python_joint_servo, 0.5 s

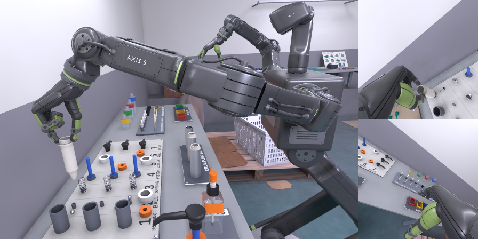R joints 21 118 23 113 117 -84 31, 329 -344 334, 0 0 -100, 100 0 0, 96, tips 15 -12 123, 21 106 124, 4 106 125, -13 107 122, -28 104 102. L joints 113 41 -97 48 84 -73 21, 658 411 229, 0 1 -100, -97 -24 0, 12, tips 15 -27 124, 15 -65 125, 7 -44 65, -10 -41 58, -22 -41 53. Torso joints 341. Base. Camera 313 822 413, 16 -94 -31, -99 -15 -4
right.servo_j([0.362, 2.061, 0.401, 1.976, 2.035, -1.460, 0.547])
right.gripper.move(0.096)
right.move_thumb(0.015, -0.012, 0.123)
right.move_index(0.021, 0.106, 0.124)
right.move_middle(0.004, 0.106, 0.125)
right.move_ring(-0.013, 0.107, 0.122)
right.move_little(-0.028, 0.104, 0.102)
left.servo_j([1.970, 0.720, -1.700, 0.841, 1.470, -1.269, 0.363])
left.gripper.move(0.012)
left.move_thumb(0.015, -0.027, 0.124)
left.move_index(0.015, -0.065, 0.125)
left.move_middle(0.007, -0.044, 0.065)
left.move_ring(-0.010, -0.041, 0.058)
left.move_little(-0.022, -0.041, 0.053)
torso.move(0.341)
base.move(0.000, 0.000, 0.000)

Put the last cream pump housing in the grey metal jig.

right.servo_j([0.362, 2.058, 0.399, 1.980, 2.032, -1.458, 0.549])
left.servo_j([2.084, 0.804, -1.698, 1.309, 1.480, -1.380, 0.617])
left.gripper.move(0.000)
left.move_thumb(0.016, -0.035, 0.122)
left.move_index(0.016, -0.057, 0.124)
left.move_middle(0.007, -0.045, 0.064)
left.move_ring(-0.010, -0.042, 0.057)
left.move_little(-0.022, -0.041, 0.052)
torso.move(0.342)
